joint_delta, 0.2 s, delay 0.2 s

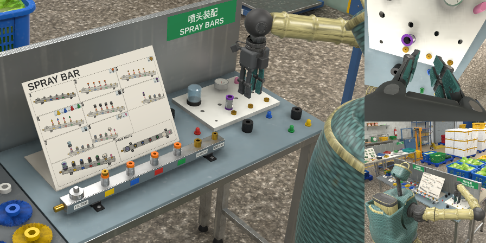R joints 97 66 92 115 -84 -96 58, 653 -341 90, 1 0 -100, -14 -99 0, 36. Torso joints 505. Base. Camera -344 1092 1050, 56 -63 -54, -72 -69 4

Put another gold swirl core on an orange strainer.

R478512494502478518487500 T502 B500500500
